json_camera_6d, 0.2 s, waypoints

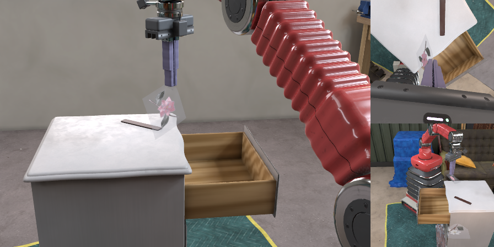R -38 -111 1145, 0 94 35, 67 -26 69, 2. Camera 1310, 0 -93 -35
{"arm": {"position": [-0.038, -0.111, 1.145], "rotation": [-0.739, -0.237, 0.631, 0.674, -0.263, 0.691], "gripper": 0.002}}

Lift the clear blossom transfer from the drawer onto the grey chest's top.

{"arm": {"position": [-0.118, -0.088, 1.109], "rotation": [-0.734, -0.237, 0.637, 0.680, -0.254, 0.688], "gripper": 0.000}}
